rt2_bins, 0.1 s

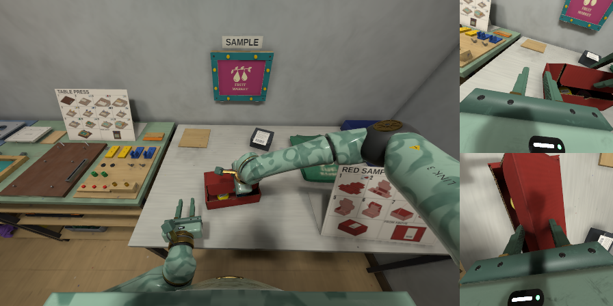R 458 -21 937, 36 20 -91, 91 13 39, 50. L 361 154 953, 97 13 -20, 13 -99 -1, 30. Base. Head 0 47. Camera 116 0 1474, 69 0 -73, 0 -100 0

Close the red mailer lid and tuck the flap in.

0 126 128 125 129 120 128 142 128 128 129 128 128 128 185 128 128 128 128 128
